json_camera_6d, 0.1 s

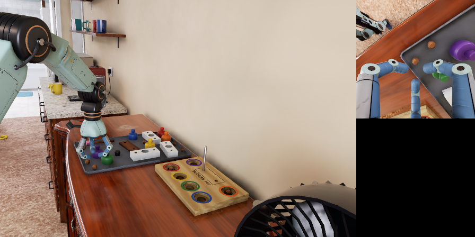R -317 143 1017, -6 95 30, 58 -21 79, 32, tips 0 -24 133, 21 12 133, -20 12 133. Base. Camera 1480, 6 -95 -30
{"arm": {"position": [-0.317, 0.143, 1.017], "rotation": [-0.815, -0.221, 0.536, 0.576, -0.206, 0.791], "gripper": 0.032, "thumb": [0.000, -0.024, 0.133], "index": [0.021, 0.012, 0.133], "middle": [-0.020, 0.012, 0.133]}, "base": [0.000, 0.000, 0.000]}

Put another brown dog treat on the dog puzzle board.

{"arm": {"position": [-0.318, 0.150, 1.020], "rotation": [-0.815, -0.222, 0.535, 0.576, -0.206, 0.791], "gripper": 0.032, "thumb": [0.000, -0.024, 0.133], "index": [0.021, 0.012, 0.133], "middle": [-0.021, 0.012, 0.132]}, "base": [0.000, 0.000, 0.000]}
